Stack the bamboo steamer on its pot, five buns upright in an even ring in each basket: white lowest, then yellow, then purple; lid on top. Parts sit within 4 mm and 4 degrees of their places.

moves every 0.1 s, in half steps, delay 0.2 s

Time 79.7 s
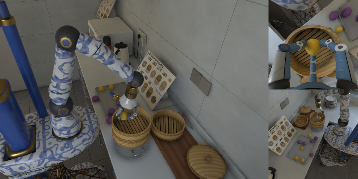C539 R490689425478597505568511573042t500470646i526515646m475514646e438581420

R489542503
R492534503e516508515
R494526503t500503499i496497499m504498499
R497514500t500501500i499499500m501499500
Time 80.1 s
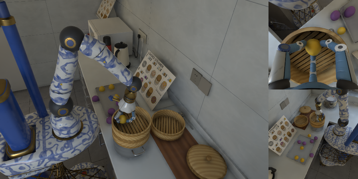C539 R488698426478597505568512572042t500470646i526515646m475514646e441582422

R499504499t500499500i501500500m499500500
Rt500499500i501501500m499501500
Rt500498500i502501500m498501500
hold
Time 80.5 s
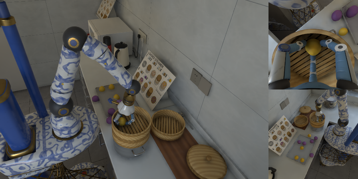C539 R487701426478597505568511572044t500470646i526515646m474514646e443583424

Ri501501500m498501500
Rt500499500i501501500m498502500
Rt500499500
R500500500t500499500
Rt500499500
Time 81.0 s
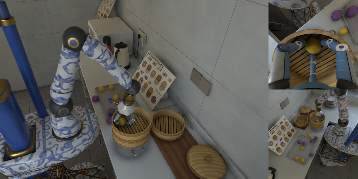C539 R487701426478597505569511572049t500467646i528516646m472516646e443583424

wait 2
R507472499
R513442499t500497500i503502500m497502500
R516418504
R516410518500500497500
R510428549499500496500
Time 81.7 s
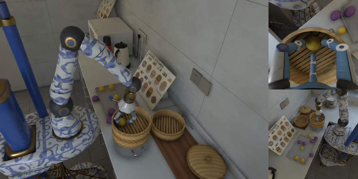C539 R489695426479598505569511572052t500465646i529517646m470517646e440581422

R500456579499500496500
R491490598499500496500
R484518599499500496500
R479532601500500494500
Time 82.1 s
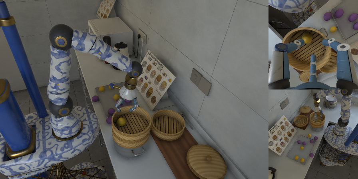C539 R490681436481598505569510572057t500463646i532519647m468518646e432579420

R479536598500500494500
R479536598500500494500
R479538598500500494500
R479538598500500494500
